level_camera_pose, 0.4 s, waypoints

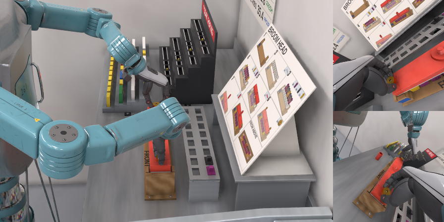R -5 775 1028, 0 100 -1, -10 1 100, 19, tips 15 30 124, 24 63 125, 7 64 125. L -22 774 1314, 0 100 1, -97 0 -23, 18, tips 16 -30 124, 23 -63 125, 6 -64 125. Base. Camera 899, 1 52 85, 100 -2 0
R499694507500600499490501600019t500500500i500500500m500500500 L495694578500600501403500477018t500500500i500500500m500500500 B500500500

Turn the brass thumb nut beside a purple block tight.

R498694507500600499559501581003t502511497i499494498m500493498 L495694579500600500413500549003t500490497i499505499m500506498
